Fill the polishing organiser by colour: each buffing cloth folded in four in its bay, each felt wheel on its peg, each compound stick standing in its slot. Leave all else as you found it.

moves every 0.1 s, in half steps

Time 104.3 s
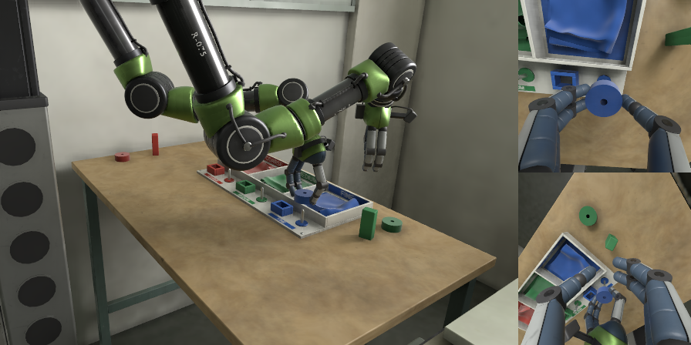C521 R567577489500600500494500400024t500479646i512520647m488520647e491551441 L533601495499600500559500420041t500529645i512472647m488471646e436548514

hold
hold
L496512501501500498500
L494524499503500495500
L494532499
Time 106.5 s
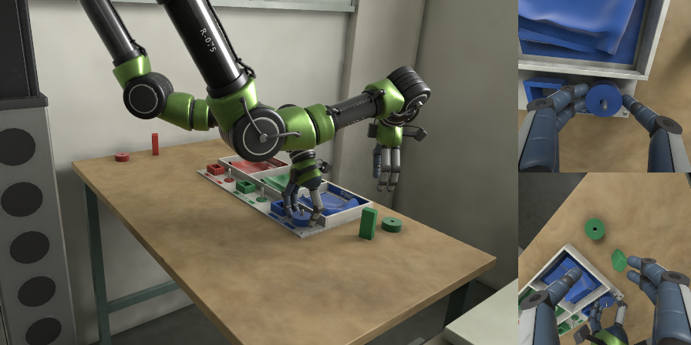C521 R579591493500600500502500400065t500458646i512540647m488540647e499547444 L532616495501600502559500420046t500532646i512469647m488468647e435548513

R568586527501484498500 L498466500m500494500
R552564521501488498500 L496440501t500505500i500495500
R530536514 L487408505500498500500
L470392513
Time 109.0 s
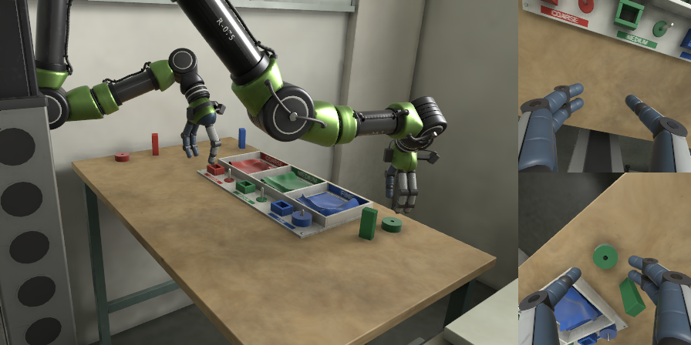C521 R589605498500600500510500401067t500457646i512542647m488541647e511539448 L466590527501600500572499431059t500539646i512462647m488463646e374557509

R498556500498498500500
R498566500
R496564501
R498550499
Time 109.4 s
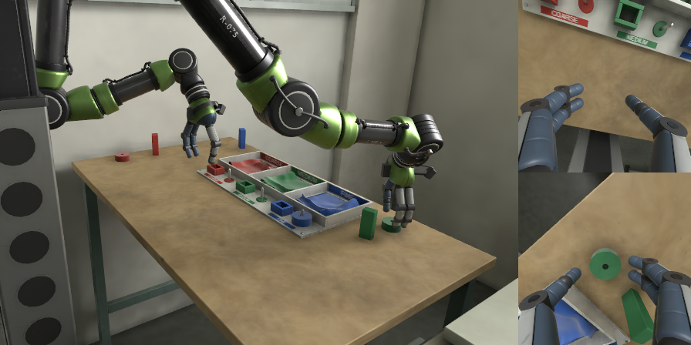C521 R589615498500600499511499401067t500457646i512542647m488541647e514537449 L466590527501600500572499431059t500539646i512462647m488463646e374557509

R498528499
hold
hold
hold
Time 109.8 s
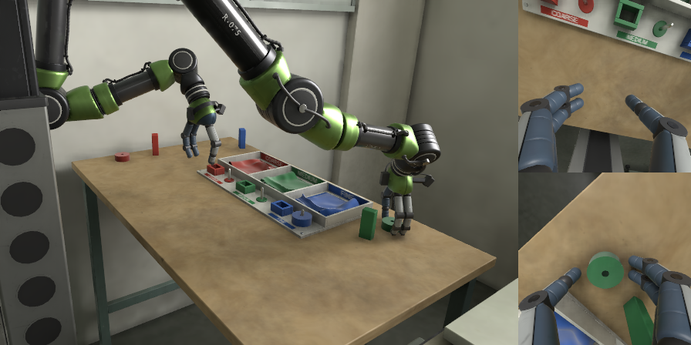C521 R589619497500600500511499401067t500457646i512542647m488541647e515536450 L466590527501600500572499431059t500539646i512462647m488463646e374557509

Rt500504500i500496500m500496500
Rt500505500i500495500m500495500
Rm500495500
Rt500505500i500495500m500495500
Rt500505500i500495500m500495500
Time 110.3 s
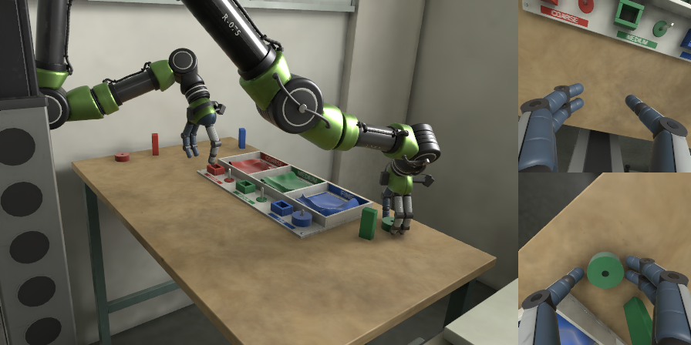C521 R589619498500600499511499401058t500462646i512537647m488537647e515536450 L466590527501600500572499431059t500539646i512462647m488463646e374557509

Rt500505500i500495500m500495500
Rt500505500i500495500m500495500
Rt500505500i500495500m500495500
Rt500506500i500495500m500495500
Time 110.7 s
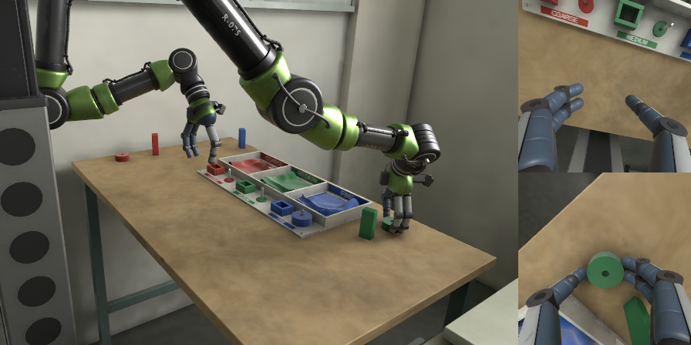C521 R589619498500600499511499401045t500468646i512531647m488531647e515536450 L466590527501600500572499431059t500539646i512462647m488463646e374557509

Rt500502500i500494500m500495500
Rt500504499i500497499m500497499
Rt500510497i500493498m500493498
Rt500516495i500490497m500490497
Rt500517495i500488497m500488497
R498494500m500487497
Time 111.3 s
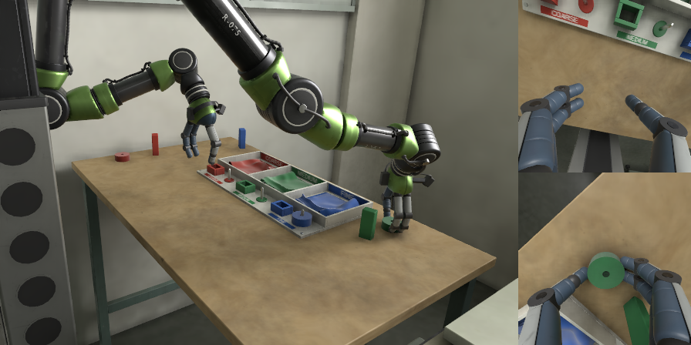C521 R589619498500600499511499401042t500471645i512529647m488530647e515536450 L466590527501600500572499431059t500539646i512462647m488463646e374557509

R498474500t500515496i500487497
R495448503500498500500
R482422519500494500500
R463412542500488500500
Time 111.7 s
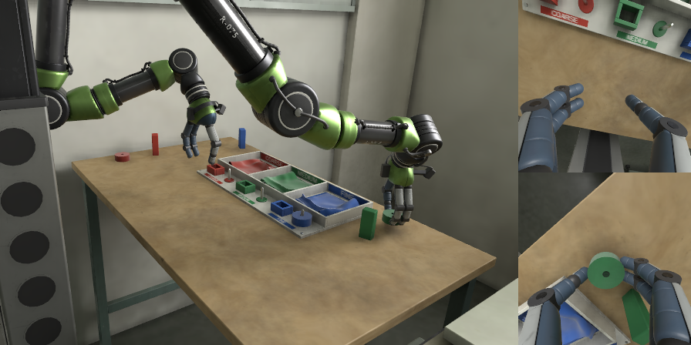C521 R589612498500600500512500401042t500471645i512529647m488530647e512538449 L466590527501600500572499431059t500539646i512462647m488463646e374557509

R437430574500480500500
R412458599500474500500
R394482609500470500500
R381490604500470502500
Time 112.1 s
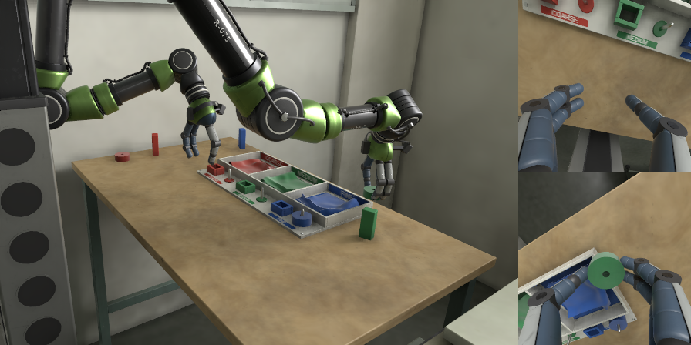C521 R576603513501600500525499403042t500471645i512529647m488530647e505541454 L466590527501600500572499431059t500539646i512462647m488463646e374557509

R368492586500470502500
R355494565500472502500
R348494542500474500500
R341494523500476500500
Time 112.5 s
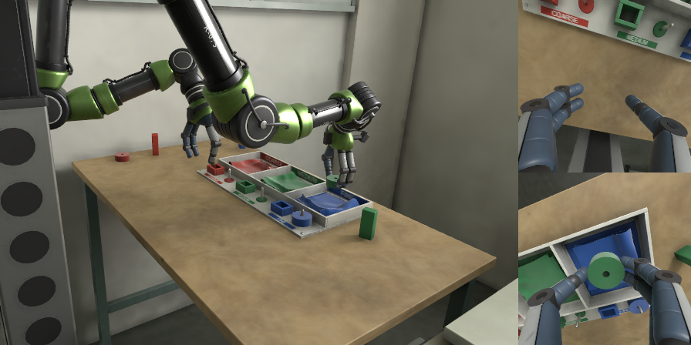C521 R553602526501600499541499409042t500471645i512529647m488530647e493547456 L466590527501600500572499431059t500539646i512462647m488463646e374557509

R340494511500478502500
R339496505500480502500
R340496503500480502500
R347496503500480502500
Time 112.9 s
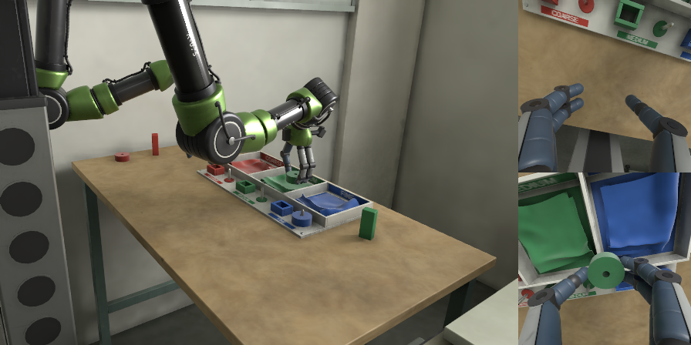C521 R526602528501600500553499415042t500471645i512529647m488530647e477554449 L466590527501600500572499431059t500539646i512462647m488463646e374557509

R373494501500484502500
R402492501500488502500
R442494499
R473498500
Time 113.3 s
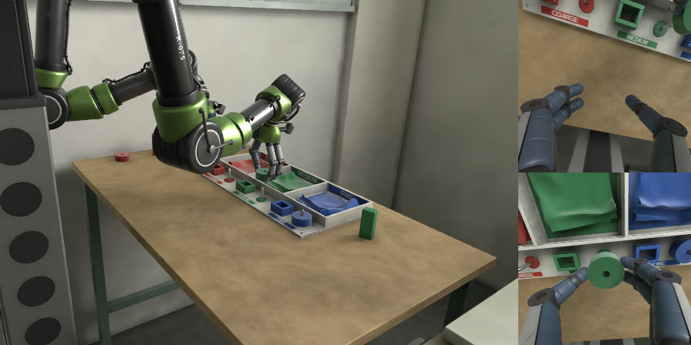C521 R507601529501600500559499419042t500471645i512529647m488530647e469556444 L466590527501600500572499431059t500539646i512462647m488463646e375557510

R492502500
hold
hold
R500500498
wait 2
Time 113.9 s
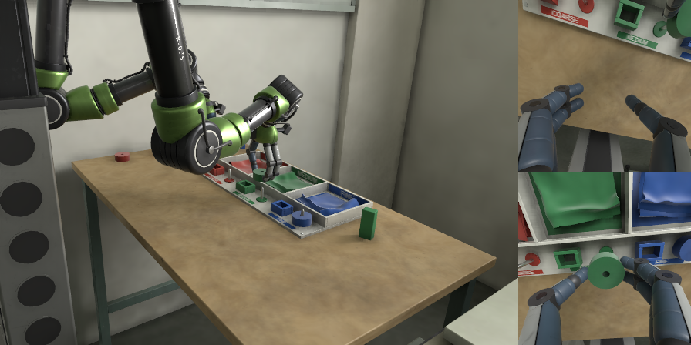C521 R506601529500600500559500420042t500471645i512529647m488530647e469556444 L466590527501600500572499431059t500539646i512462647m488463646e375557509

hold
L500500498
R501500498 L501500496
hold
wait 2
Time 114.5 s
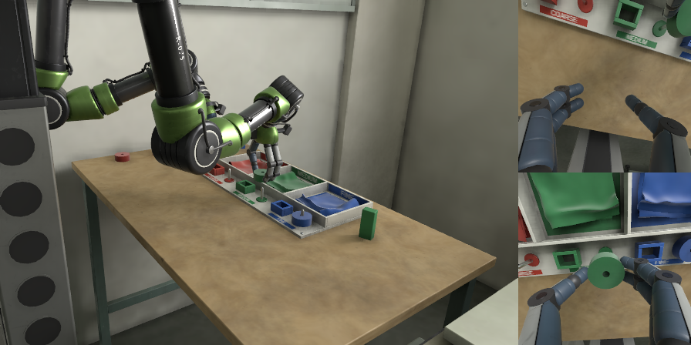C521 R507601529500600500559500420042t500471645i512529647m488530647e469556444 L466590526501600500572499431059t500539646i512462647m488463646e375557510

hold
R500510498499498496500
R501522498501498494500
R501530498
R500530498
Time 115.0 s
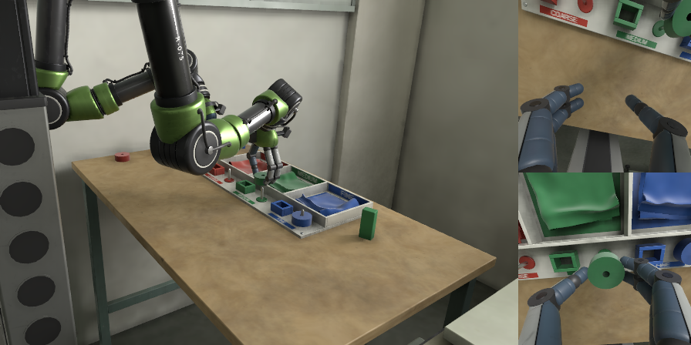C521 R507604529502600500560498420042t500471645i512529647m488530647e468557443 L466590526501600500572499431059t500539646i512462647m488463646e375557510

R500528498
R500528498
R500534498
R500538498
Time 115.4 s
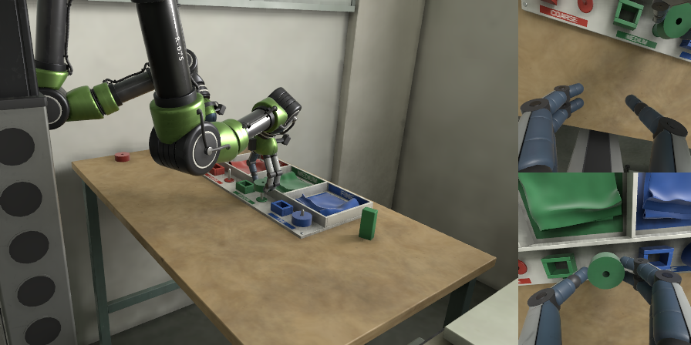C521 R507610529503600500560498420042t500471645i512529647m488530646e468557443 L466590526501600500572499431059t500539646i512462647m488463646e375557510

R500540498
R500536498
R500524498
hold
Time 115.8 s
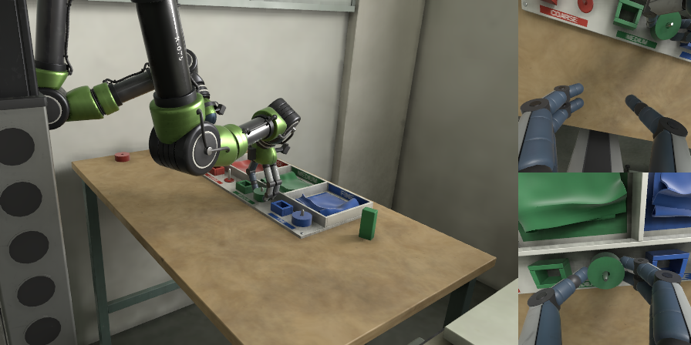C521 R507616529502600500560498420042t500471645i512529647m488530646e468557443 L466590526501600500572499431059t500539646i512462647m488463646e375557510

hold
hold
Rt500511498i500490498m500490498 L490502519502514500500t500504500i500496500m500496500
Rt500504499i500497499m500496499 L480506546504530501500
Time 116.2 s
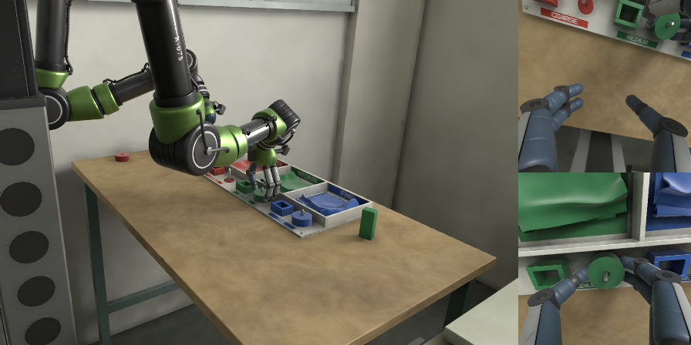C521 R507616529503600500560498420042t500470645i512529647m488530647e468557443 L465590528501600500569500428062t500540646i512461647m488461647e375557510

R500498498t500499500i500501500m500501500 L466510582507550503500m500496500
R500496500t500498500i500502500m500502500 L454512609511564502500
R498494500t500497500i500503500m500504500 L441516627524564490500
R498486500t500496500i500504500m500505500 L434518631538560477500
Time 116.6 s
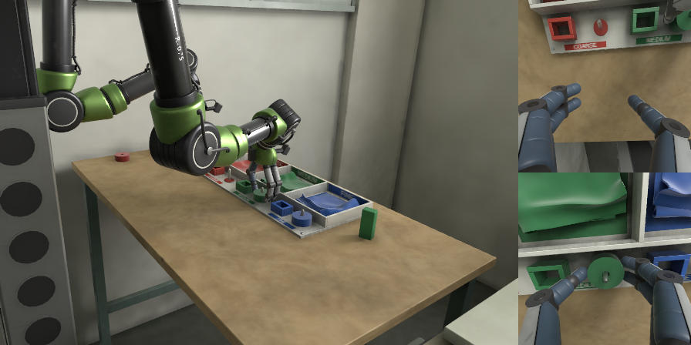C521 R507616529503600500560498420048t500467645i512532647m488532647e468557443 L458593547505600508541506409067t500543646i512459647m488458646e381558508

R498460499t500493500i500507500m500507500 L423520625552558477500
R496432493m500505500 L419518618562562485500
R497404478500502500500 L416516606566568501500
R496392456500506500500 L418516595565574515500
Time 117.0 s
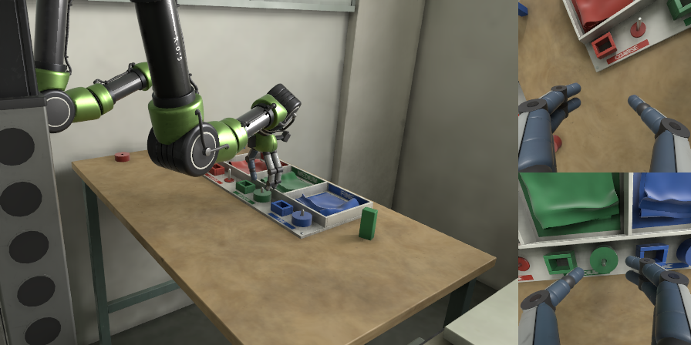C521 R507604527503600500560499420059t500461645i512538647m488538647e468557442 L445596568522591536508535407067t500543646i512458647m488458646e378556499

R492412415500510500500 L419516585558578529500
R488440380499512502500 L419514576550580540500
R484466352499514502500 L418512571538582549500
R481474342499516502500 L413512566527582555500
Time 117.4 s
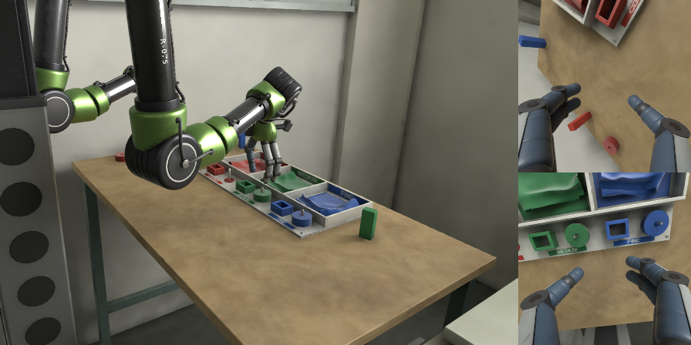C521 R505594511502600500555499416060t500461645i512538647m488538646e461559431 L434598580525584549464554424067t500543646i512458647m488458646e379555496

R481478342499516502500 L403512566515580562500
R481480350499516502500 L393512568503576567500
R485484374499514502500 L381512569487568567500
R488488404499510502500 L370514569474560564500
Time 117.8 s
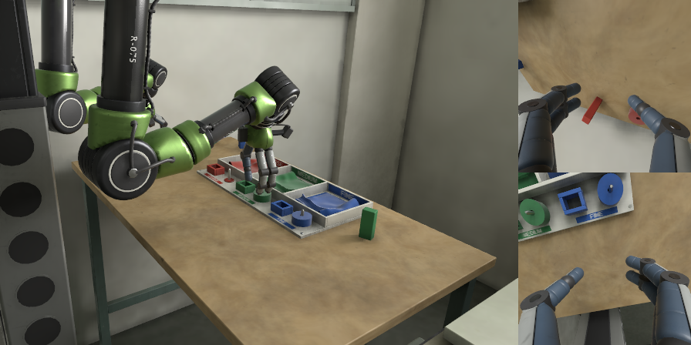C521 R502591485501600501547500412060t500461645i512538647m488538646e445557417 L416600592515589542418536455067t500543646i512458647m488458646e384557500

R491492443 L364514569468554555500
L367514564469548544500
L385510552481544531500
L410504538493536522500
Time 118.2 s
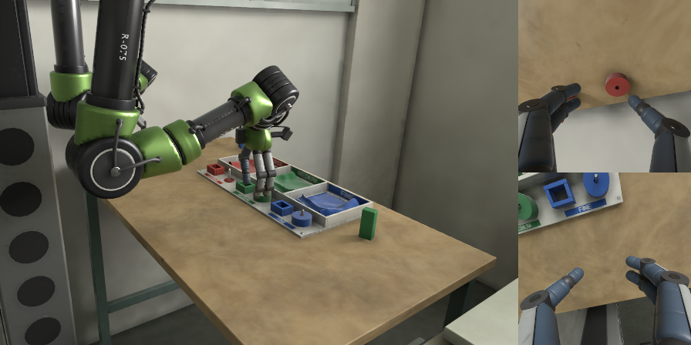C521 R501590478500600500545500411060t500461645i512538647m488538646e440556415 L392604603500597523402504481067t500543646i512458647m488458646e391558510

L445502521501524512500
L474500510
L493500504503504503500
L498500500
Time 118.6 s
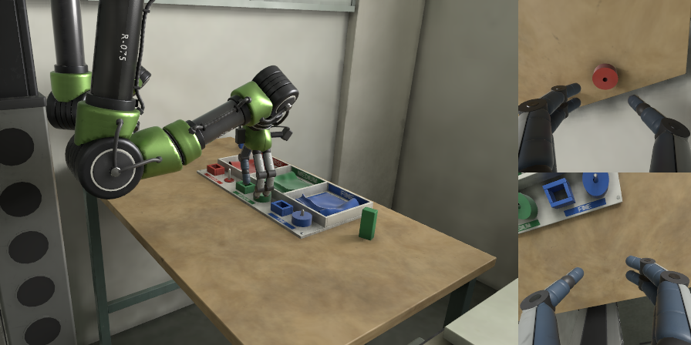C521 R501590478500600500545500411060t500461645i512538647m488538646e440556415 L387604605498597524401501489067t500543646i512458647m488458646e391558510

hold
hold
L500516500
L500534500500502502500
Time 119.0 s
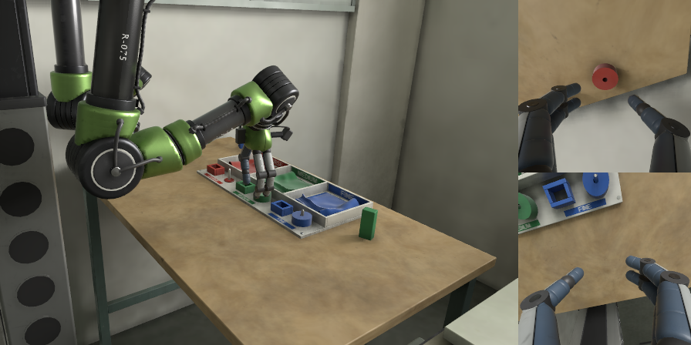C521 R501590478500600500545500411060t500461645i512538647m488538646e440556415 L387605606498597524401500489067t500543646i512458647m488458646e391558510

L500556500
L500568500
L500566500
L500552498
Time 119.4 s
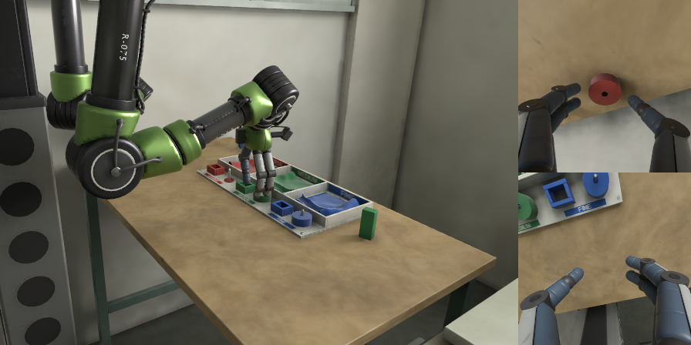C521 R501590478500600500545500411060t500461645i512538647m488538646e440556415 L387616606497597524401499490067t500543646i512458647m488458646e391558510

L500530498
hold
hold
hold
Lt500495500i500505500m500505500
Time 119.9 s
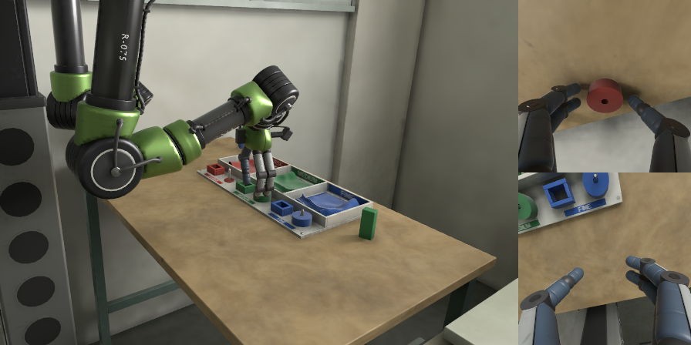C521 R501590478500600500545500411060t500461645i512538647m488538646e440556415 L388619606497597524401500490067t500543646i512459647m488458646e391558510

hold
Lm500505500
Lt500495500i500505500m500505500
Lt500495500i500505500m500505500
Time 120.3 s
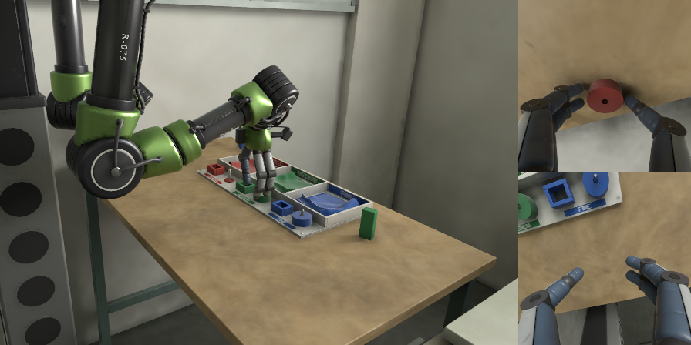C521 R501590478500600500545500411060t500461645i512538647m488538646e440556415 L388619606497597524401500490056t500537646i512463647m488464647e391558510

Lt500495500i500505500m500505500
Lt500495500i500505500m500505500
Lt500494500i500505500m500505500
Lt500494500i500505500m500505500
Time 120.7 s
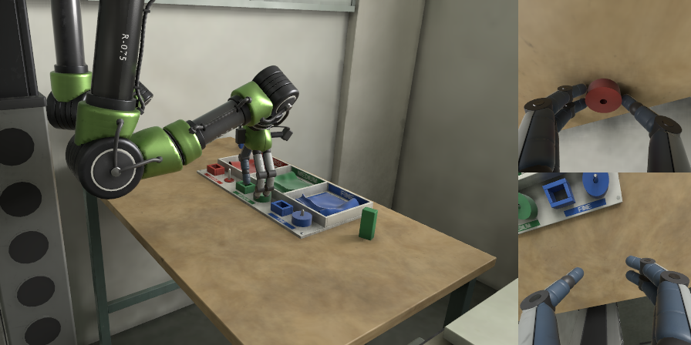C521 R501590478500600500545500411060t500461645i512538647m488538646e440556415 L388619606497597524401500490045t500531646i512467647m488469647e391558510

Lt500494500i500505500m500505500
Lt500500499i500505500m500500499
Lt500495498i500503499m500503499
Lt500489496i500507498m500508498
Lt500483495i500511497m500512497
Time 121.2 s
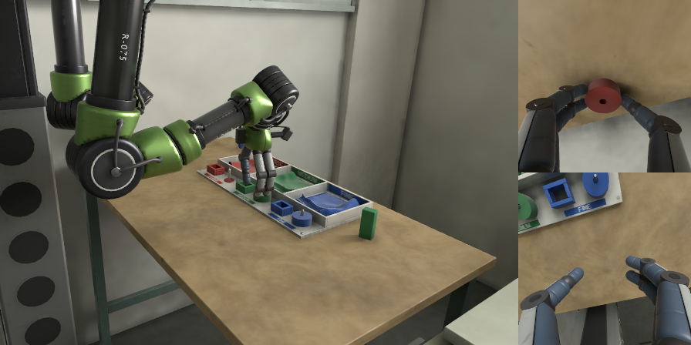C521 R501590478500600500545500411060t500461645i512538647m488538646e440556415 L388619606497597524401500490043t500529645i512468647m488470646e391558510

L498488500i500512497m500513497
L498466499
L509438494500504500500
L529414485500510500500
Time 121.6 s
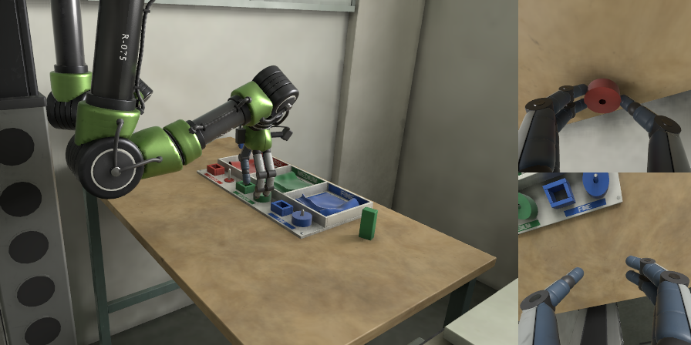C521 R501590478500600500545500411060t500461645i512538647m488538646e440556415 L387616606497597524401499490041t500528645i512469646m488470646e391558509

L561418471498520500500
L596444455498530500500
L622472443496538499500
L635490437496542499500
